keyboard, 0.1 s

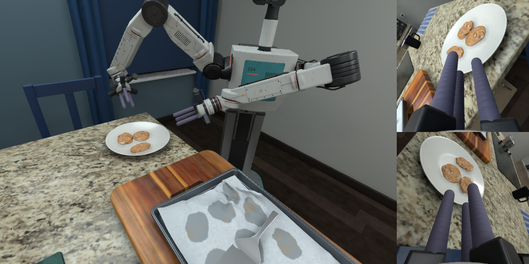R -300 410 888, 43 37 -82, 17 -93 -33, 27. L -60 412 773, -91 37 -19, 0 47 89, 28. Camera 515, 4 52 85, 100 -7 0

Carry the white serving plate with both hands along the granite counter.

R> f10 s1 L> f11 w1
